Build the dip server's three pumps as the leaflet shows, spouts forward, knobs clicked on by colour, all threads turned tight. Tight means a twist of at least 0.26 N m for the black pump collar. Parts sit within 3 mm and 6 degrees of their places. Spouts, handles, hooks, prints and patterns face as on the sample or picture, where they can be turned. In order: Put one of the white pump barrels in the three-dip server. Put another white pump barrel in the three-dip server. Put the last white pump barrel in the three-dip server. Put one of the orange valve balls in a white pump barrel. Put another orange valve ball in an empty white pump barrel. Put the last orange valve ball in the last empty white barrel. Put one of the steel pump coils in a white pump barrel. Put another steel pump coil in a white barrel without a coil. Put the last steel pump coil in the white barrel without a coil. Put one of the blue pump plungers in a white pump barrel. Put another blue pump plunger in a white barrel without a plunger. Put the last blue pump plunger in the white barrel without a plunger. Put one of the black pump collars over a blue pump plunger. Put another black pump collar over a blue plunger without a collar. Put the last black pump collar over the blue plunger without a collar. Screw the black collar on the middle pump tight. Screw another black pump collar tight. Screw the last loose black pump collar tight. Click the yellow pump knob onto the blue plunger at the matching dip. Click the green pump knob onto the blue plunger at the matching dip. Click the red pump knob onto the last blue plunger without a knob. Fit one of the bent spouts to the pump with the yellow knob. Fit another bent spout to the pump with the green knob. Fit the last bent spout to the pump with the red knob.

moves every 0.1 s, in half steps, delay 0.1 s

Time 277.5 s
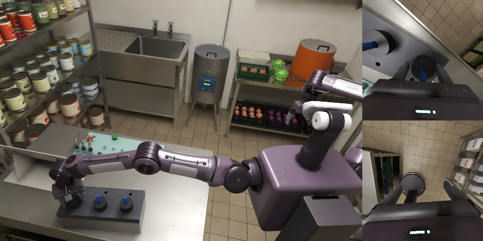C539 R666693490500600500600500507110e708617427 L398741395501600500417501444068e483656386

L504496494500394500500
L505496496500394500500
L505498496500394500500
L504496499498396501500
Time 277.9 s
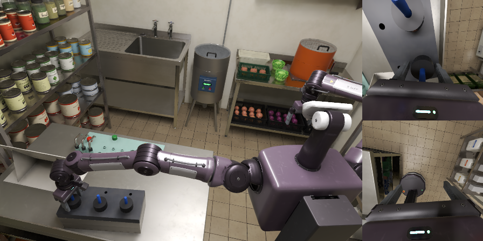C539 R666693490500600500600500507110e708617427 L398741394501600501474501403068e483658386

L504496499498396501500
L506498498500394500500
L505498496501394502500
L505496496500394500500
